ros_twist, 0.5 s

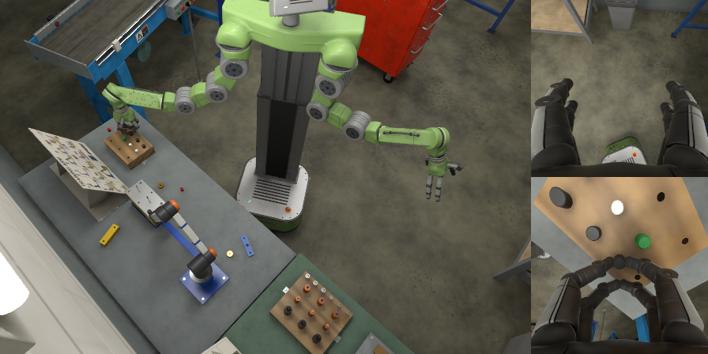R 210 -712 79, 0 0 -100, 34 -94 0, 12, tips 19 -14 146, 18 14 146, -18 6 143, -18 -5 143. L 269 717 262, 17 47 -87, 91 -42 -5, 126, tips 18 74 147, 18 -74 147, -18 -74 147, -18 74 147. Base. Camera 1137 137 1505, -50 -9 -86, -23 97 4

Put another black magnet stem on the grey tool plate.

right_twist: {linear: {x: 0.017, y: 0.015, z: 0.148}, angular: {x: -0.01, y: 0.00, z: 0.02}}
right_gripper: {position: 0.000}
right_thumb: {thumb_x: 0.000, thumb_y: 0.002, thumb_z: -0.001}
right_index: {index_x: 0.000, index_y: 0.000, index_z: 0.000}
right_middle: {middle_x: 0.000, middle_y: 0.000, middle_z: 0.000}
right_ring: {ring_x: 0.000, ring_y: -0.002, ring_z: 0.002}
left_twist: {linear: {x: 0.000, y: 0.000, z: 0.000}, angular: {x: 0.00, y: 0.00, z: 0.00}}
left_gripper: {position: 0.126}
left_thumb: {thumb_x: 0.000, thumb_y: 0.000, thumb_z: 0.000}
left_index: {index_x: 0.000, index_y: 0.000, index_z: 0.000}
left_middle: {middle_x: 0.000, middle_y: 0.000, middle_z: 0.000}
left_ring: {ring_x: 0.000, ring_y: 0.000, ring_z: 0.000}
cmd_vel: {linear: {x: 0.000, y: 0.000}, angular: {z: 0.000}}
